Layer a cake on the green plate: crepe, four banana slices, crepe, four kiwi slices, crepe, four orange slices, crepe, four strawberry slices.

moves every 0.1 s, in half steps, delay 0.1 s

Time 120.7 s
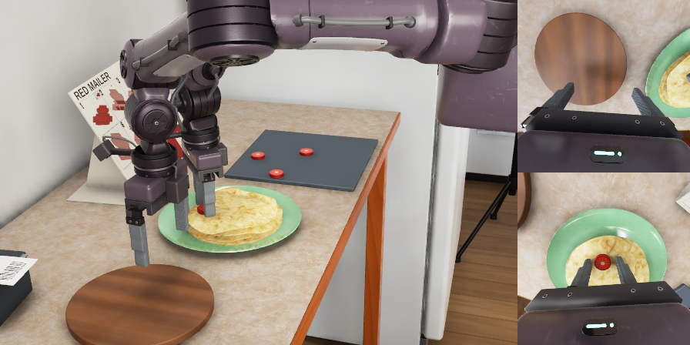C525 R468655547500600500464500593046e532558575 L456643493500600500541500591110e492541436

hold
hold
hold
hold
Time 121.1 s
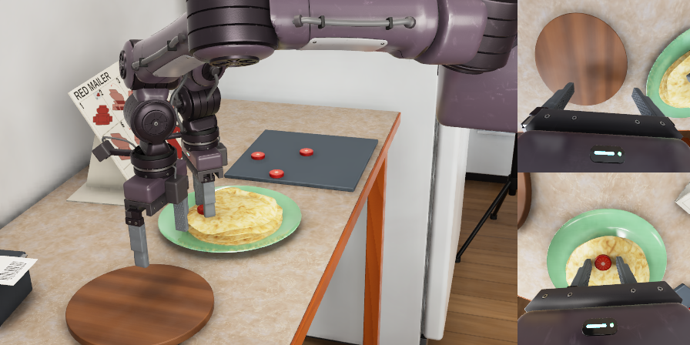C525 R468655547500600500464500593046e532558575 L456643492500600500541500591110e492541435

hold
R507498502
R508498504 L504498505
R508498504
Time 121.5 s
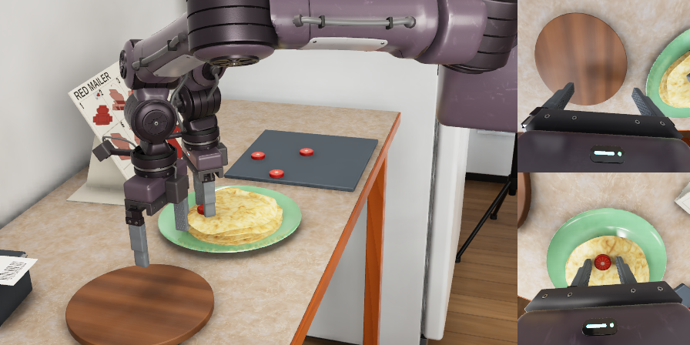C525 R468655547500600500464500593046e532558576 L456643492500600500541500591110e492541436

hold
hold
hold
R509476508
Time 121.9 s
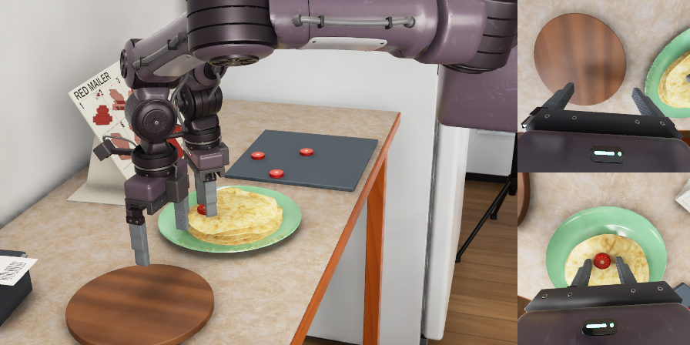C525 R469655548500600500464500593046e532558576 L456643493500600500541500591110e492541436

R518456522
R536458550
R555470576e528470591
R561480590
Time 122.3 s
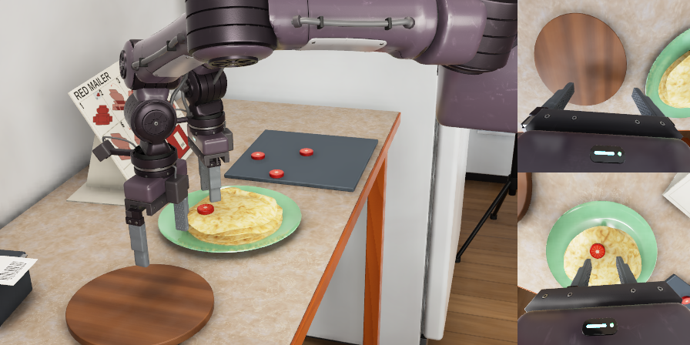C525 R472648553500600500464500593046e534553586 L456643493500600500541500591110e492541436

R562488591
R563494588
R561496587
R561496590e558490564
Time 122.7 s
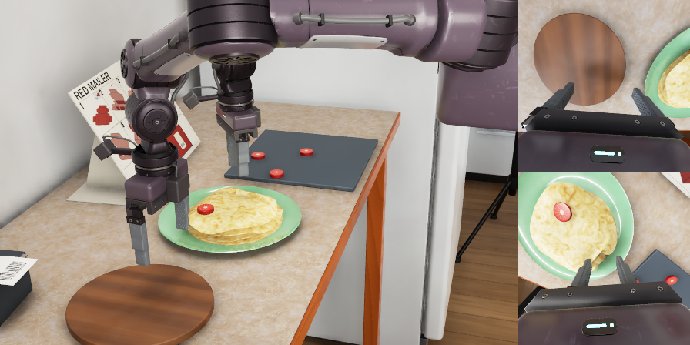C525 R485645573500600500464500593046e545549608 L456643493500600500541500591110e492541436

R561498590e561486561
R561498590e564490556
R561500590e566492549
R561502590e567498543
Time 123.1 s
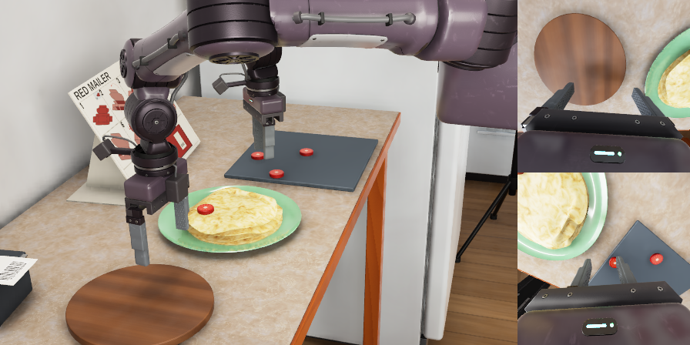C525 R498645593500600500464500593046e560546623 L456643493500600500541500591110e492541436

R560502588e563500536
R560506588e561498530
R560512588e560504526
R557522585e556510521
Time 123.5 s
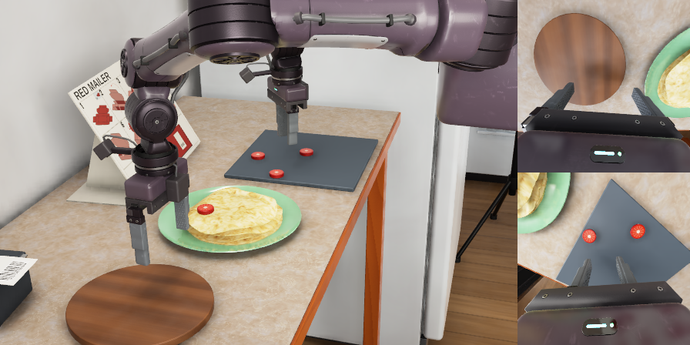C525 R510646613500600500464500593046e576545632 L456643493500600500541500591110e492541436

R554532575e543512514
R533536546e518516506
R514534517e493512498
R503520503
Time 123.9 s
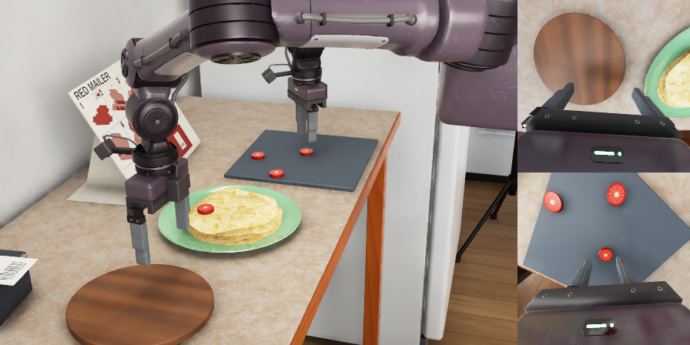C525 R521652629500600500464500593046e586548636 L456643493500600500541500591110e492541436

R500506497
hold
hold
hold
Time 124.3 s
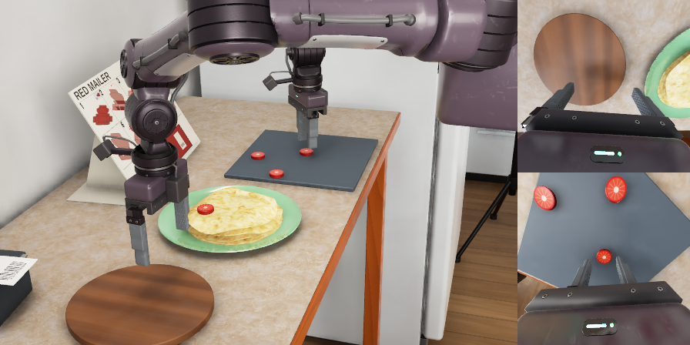C525 R521656630500600500464500593046e585549636 L456643493500600500541500591110e492541436

hold
R499498498
R497496497
hold
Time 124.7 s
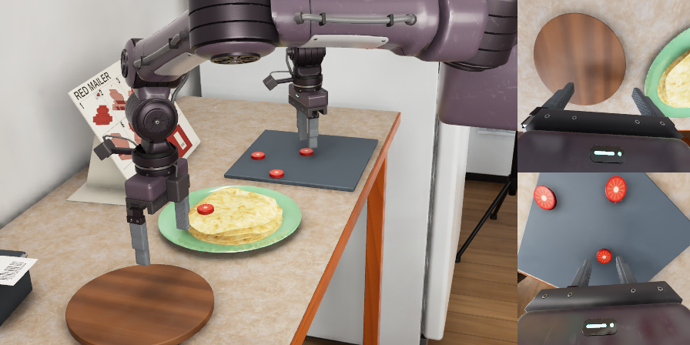C525 R521655630500600500464500593046e585548636 L456643493500600500541500591110e492541436

hold
hold
R503524497
R503544497500500500483
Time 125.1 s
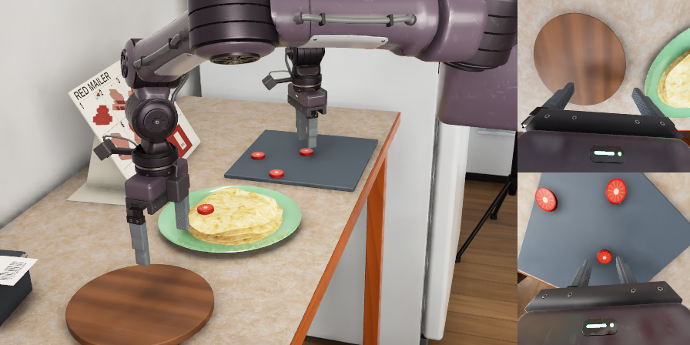C525 R520656629500600500464500593046e585548636 L456643493500600500541500591110e492541436

R502532499
hold
R502498499
hold
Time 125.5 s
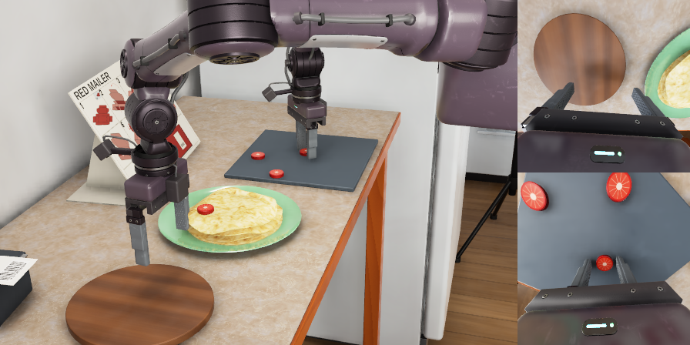C525 R520662629500600500464500593042e583551635 L456643493500600500541500591110e492541436

hold
R502494499
R500474497
R497450490
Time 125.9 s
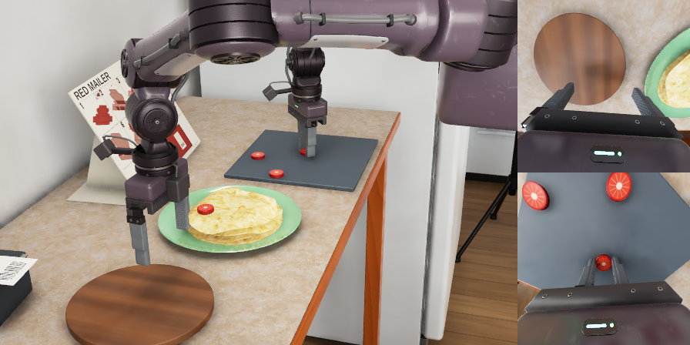C525 R520661629500600500464500593029e583551635 L456643493500600500541500591110e492541436

R487438462
R475438432
R466454414e453484484
R460474404e437488477
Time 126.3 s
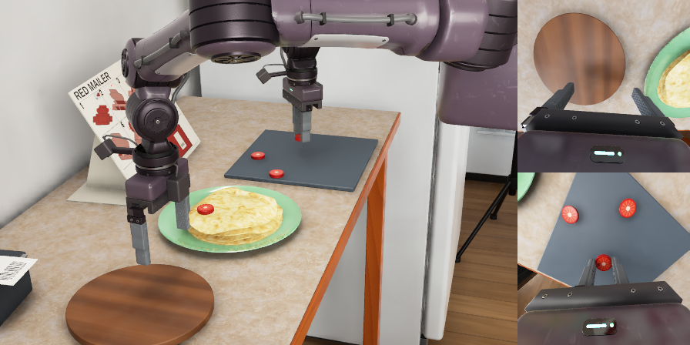C525 R516648619500600500464500593029e583547635 L456643493500600500541500591110e492541436

R457486398e430496472
R457490398e428502466
R458492399e424502459
R458494399
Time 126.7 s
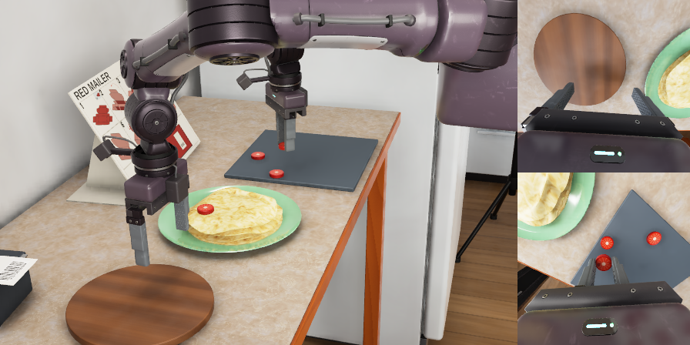C525 R507645597500600500464500593029e569546629 L456643493500600500541500591110e492541436

R460498398
R460500398
R457498401
R458502402e434510430
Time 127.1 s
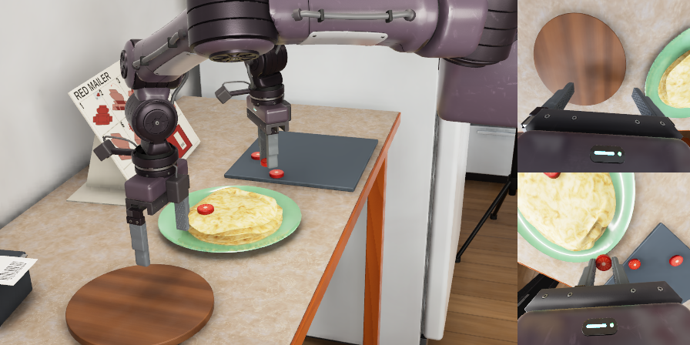C525 R497645574500600500464500593029e553548617 L456643493500600500541500591110e492540436

R458504399e437508420
R460506401e440502415
R461516402e445500405
R464528413e455512405
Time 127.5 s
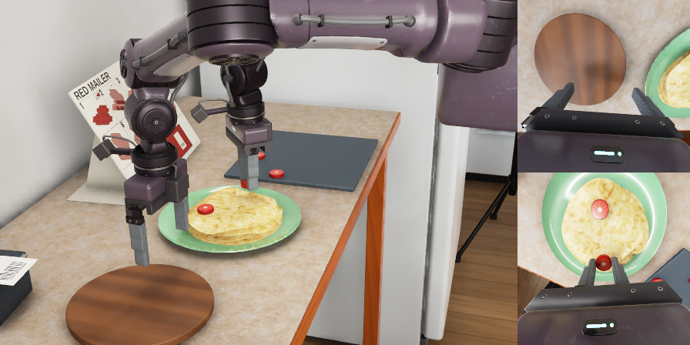C525 R488646552500600500464500593029e540549600 L456643493500600500541500591110e492541436

R476536442e472530432
R491538476498500501516e486530465
R500524497
hold
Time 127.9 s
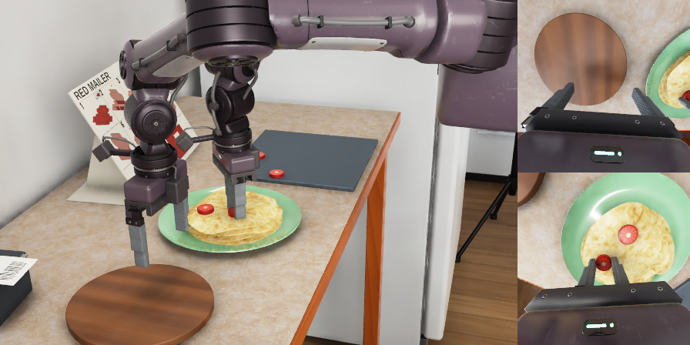C525 R483654540501600500464500593029e534553585 L456643493500600500541500591110e492541436

R504498502
hold
hold
hold
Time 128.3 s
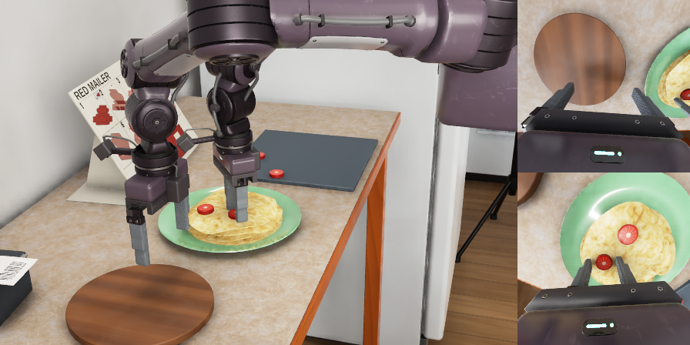C525 R483655541500600500464500593045e534553585 L456643493500600500541500591110e492541436

hold
hold
hold
hold
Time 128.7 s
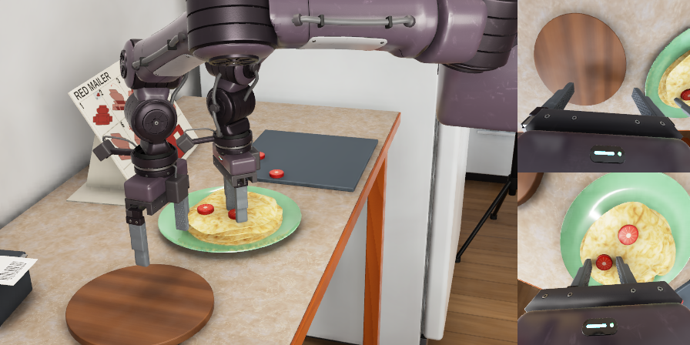C525 R483655541500600500464500593045e534553585 L456643493500600500541500591110e492541436

R505498503
hold
hold
hold
R505476509
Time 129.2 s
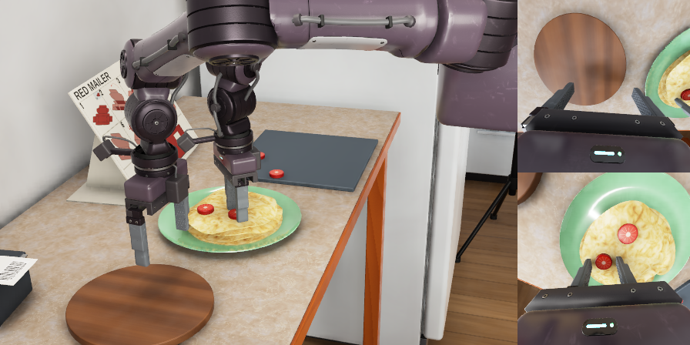C525 R483655541500600500464500593045e534553586 L456643493500600500541500591110e492541436

R506456523
R510456556
R516468588
R515480607
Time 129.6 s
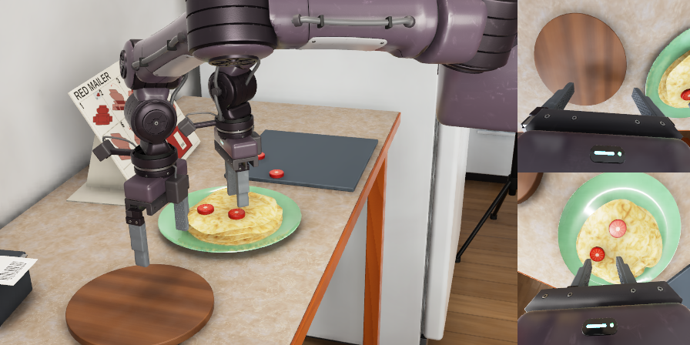C525 R484648547500600500464500593045e536549592 L456643493500600500541500591110e492541436

R515490609e534484557
R517494608e536484553
R517494605e535488546
R517496605
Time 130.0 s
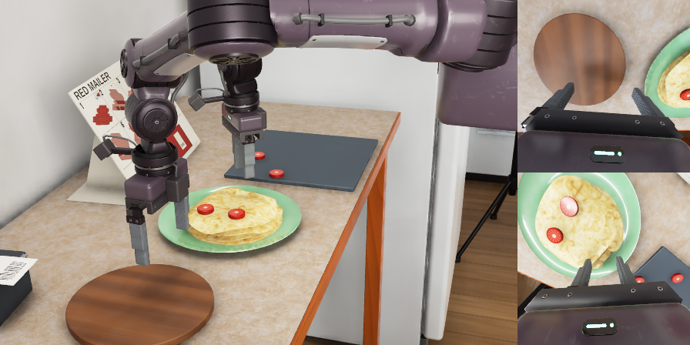C525 R487645571500600499464500593045e545545607 L456643493500600500541500591110e492541436

R517498608
R515500609
R517504608
R515506607
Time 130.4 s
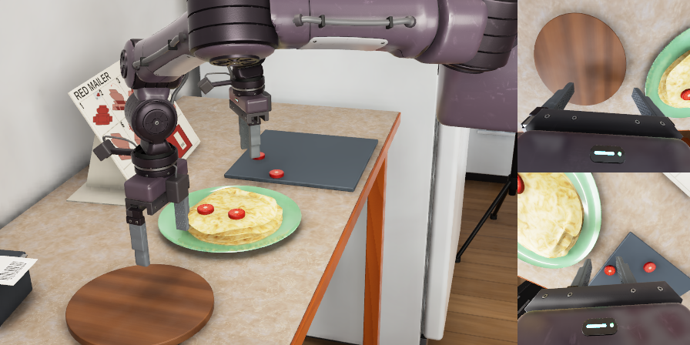C525 R489645595500600499464500593045e554544617 L456643493500600500541500591110e492541436

R516510604e517502514
R516522601e510508510
R513532591e501520504
R510540556
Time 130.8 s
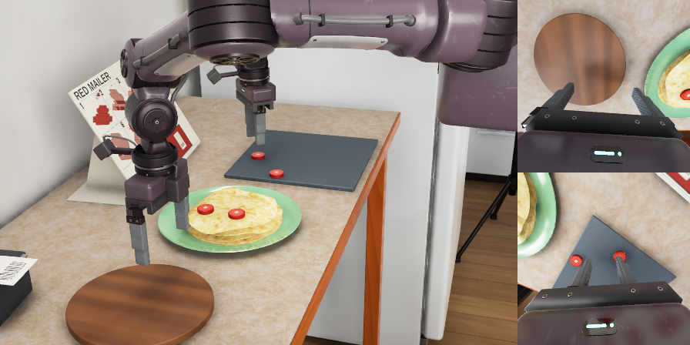C525 R492648618500600499464501593045e559545622 L456643493500600500541500591110e492541436

R504536520
R503522500
hold
hold
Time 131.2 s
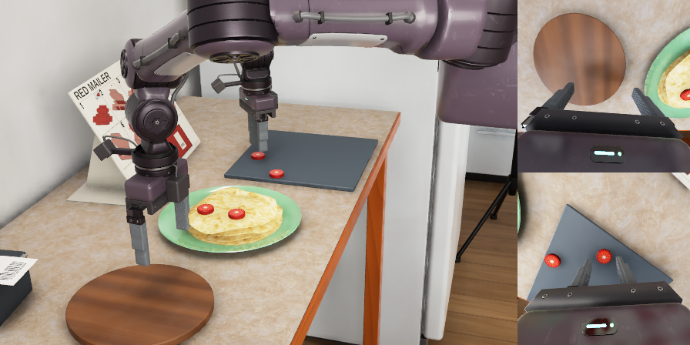C525 R493656626500600499464501593045e559549622 L456643493500600500541500591110e492541436

hold
hold
hold
hold
R502498496
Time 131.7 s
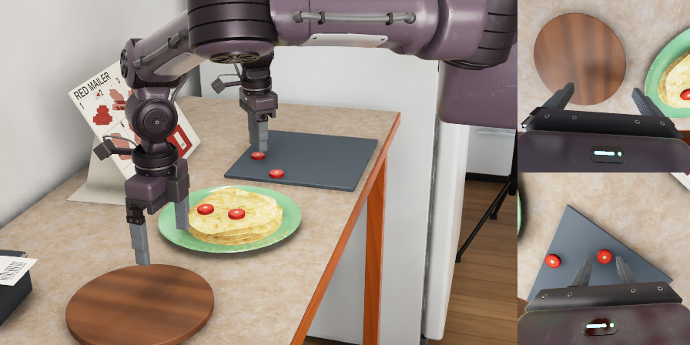C525 R493655626500600500464500593045e559549622 L456643493500600500541500591110e492541436

hold
hold
hold
R503522500
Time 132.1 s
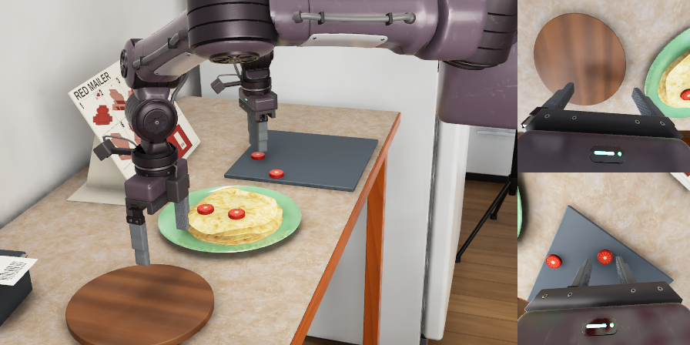C525 R492655626500600500464500593045e559549622 L456643493500600500541500591110e492541436

R503542500500500500484
R503532500
hold
R502498499
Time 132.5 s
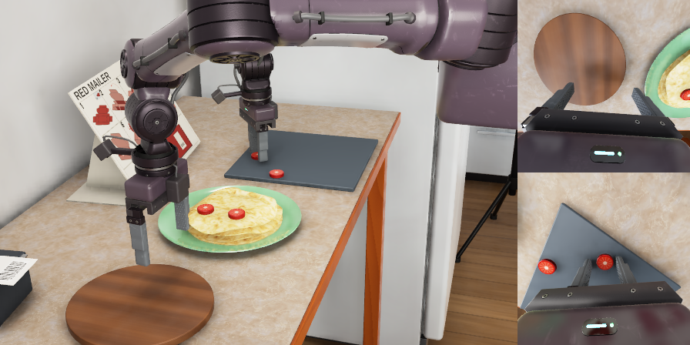C525 R492662626500600500464501593045e557553621 L456643493500600500541500591110e492541436

hold
hold
R503494497500500500497
R503474497
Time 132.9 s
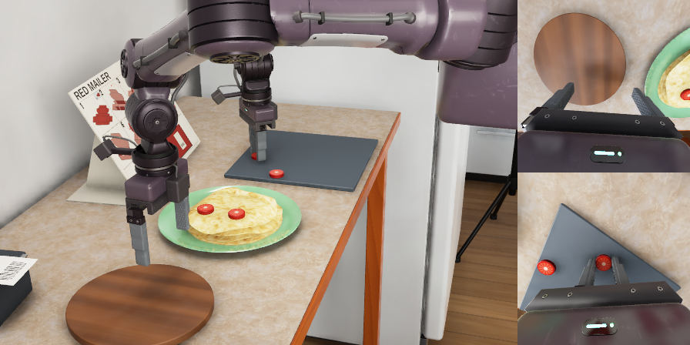C525 R492661626500600500464500593030e557553620 L456643493500600500541500591110e492541436

R499450493
R493436469
R487436441e487466487
R482452419e476472481
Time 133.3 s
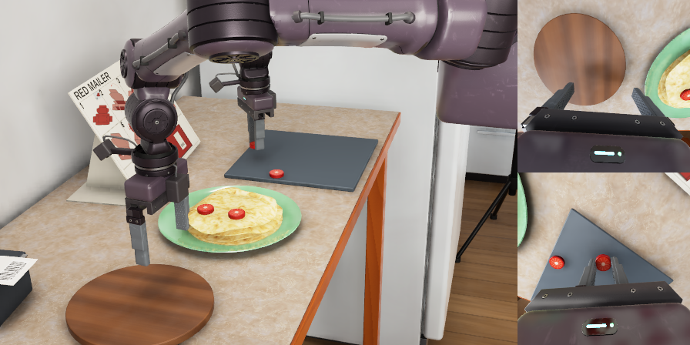C525 R491652623500600500464500593028e558548622 L456643493500600500541500591110e492541436

R476472405
R474486399
R474494399
R474496399
